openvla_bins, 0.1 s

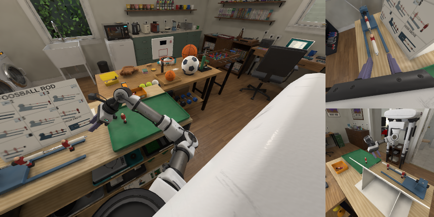R -341 82 526, -75 63 20, -36 -64 68, 41. Base. Camera 556, 0 -73 -68

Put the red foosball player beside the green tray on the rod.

144 121 136 128 138 138 96 128 128 128
